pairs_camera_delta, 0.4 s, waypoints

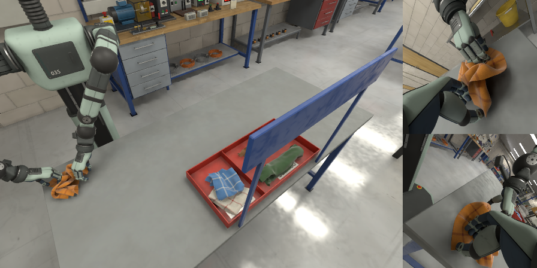R -629 201 864, 1 70 72, 85 -39 36, 27, tips 13 19 105, 17 59 105, 4 59 105, -10 59 102. L -505 171 892, 1 70 72, 31 -69 66, 28, tips 13 -19 104, 17 -59 106, 3 -60 105, -11 -60 102. Base. Camera 770, -1 -69 -72

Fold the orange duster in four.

R: position x=+0 y=+3 z=+3 grip=+1 thumb thumb_x=+0 thumb_y=+0 thumb_z=+0 index index_x=+0 index_y=+0 index_z=+0 middle middle_x=+0 middle_y=+0 middle_z=+0 ring ring_x=+0 ring_y=+0 ring_z=+0 | L: position x=+0 y=+4 z=+4 grip=-1 thumb thumb_x=+0 thumb_y=+0 thumb_z=+0 index index_x=+0 index_y=+0 index_z=+0 middle middle_x=+0 middle_y=+0 middle_z=+0 ring ring_x=+0 ring_y=+0 ring_z=+0 | base forward=+0 left=+0 turn_left=+0.0
